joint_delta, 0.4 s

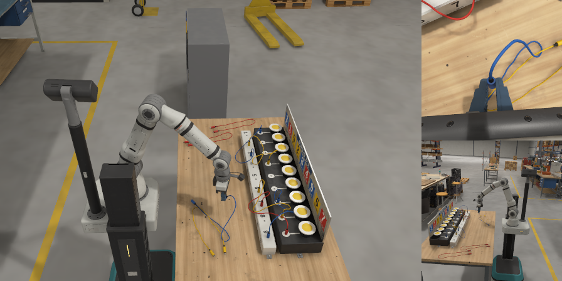R joints 107 17 114 0 45 -2, -75 -454 151, -2 -7 -100, -97 25 0, 12. Torso joints 550. Base. Camera -1343 -327 1480, 79 -4 -62, -4 -100 1

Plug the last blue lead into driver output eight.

R549541477745293094489 B500500500
